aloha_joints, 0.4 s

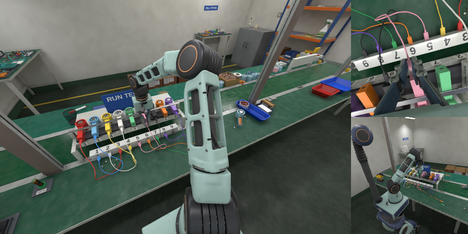R joints 27 44 42 90 -32 58 25, 581 19 160, 2 2 -100, 1 100 2, 11. Torso joints 324. Base. Camera -4 99 717, 67 -32 -67, -43 -90 0
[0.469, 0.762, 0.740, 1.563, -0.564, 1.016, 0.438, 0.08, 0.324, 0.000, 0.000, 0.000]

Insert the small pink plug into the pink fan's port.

[0.463, 0.767, 0.737, 1.554, -0.567, 1.014, 0.437, 0.00, 0.324, 0.000, 0.000, 0.000]
